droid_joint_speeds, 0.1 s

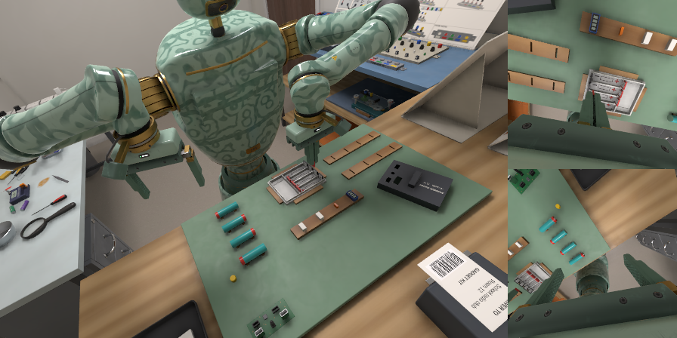R joints 133 65 -94 123 -113 127 -143, 411 -284 199, -1 0 -100, -38 -93 1, 110. L joints 119 23 -101 113 130 -96 117, 438 52 86, 0 0 -100, -1 -100 0, 2. Torso joints 209. Base. Camera 822 -239 533, -69 23 -68, 48 86 -20

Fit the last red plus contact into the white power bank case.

[-0.01, 0.00, 0.00, 0.00, 0.00, -0.01, 0.01, 0.00, -0.08, -0.53, 0.14, -0.04, -0.02, -0.01, 0.52, 1.00, 0.003, 0.000, 0.000, 0.00]
